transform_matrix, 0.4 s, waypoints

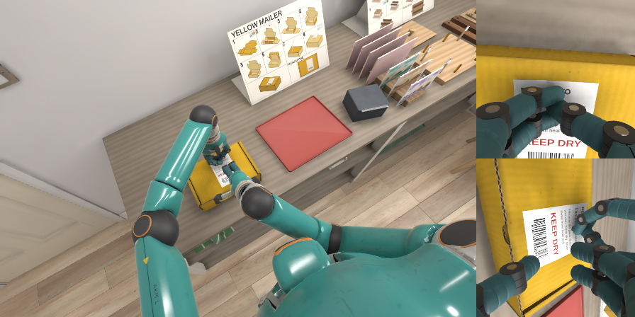R 461 4 930, 68 0 -73, 73 -3 68, 27, tips 0 -23 145, 12 22 147, -12 21 146. L 563 8 887, 0 -1 -100, -1 -100 1, 0, tips 0 0 142, 12 0 144, -12 -1 144. Base. Camera 158 70 1609, 45 -15 -88, -48 -87 -11
right matrix: 0.016 0.729 0.684 0.461 1.000 -0.026 0.004 0.004 0.021 0.684 -0.729 0.930; gripper: 0.027; thumb: 0.000 -0.023 0.145; index: 0.012 0.022 0.147; middle: -0.012 0.021 0.146
left matrix: 1.000 -0.009 0.001 0.563 -0.009 -1.000 -0.006 0.008 0.001 0.006 -1.000 0.887; gripper: 0.000; thumb: 0.000 0.000 0.142; index: 0.012 0.000 0.144; middle: -0.012 -0.001 0.144
base: 0.000 0.000 0.000

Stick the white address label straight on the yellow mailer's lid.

right matrix: -0.038 0.517 0.855 0.444 0.999 -0.001 0.044 -0.054 0.023 0.856 -0.516 0.946; gripper: 0.034; thumb: 0.000 -0.026 0.145; index: 0.012 0.025 0.147; middle: -0.012 0.025 0.146
left matrix: 1.000 -0.008 -0.005 0.545 -0.008 -1.000 -0.003 0.009 -0.005 0.003 -1.000 0.895; thumb: 0.000 -0.018 0.130; index: 0.012 0.014 0.136; middle: -0.012 0.015 0.136
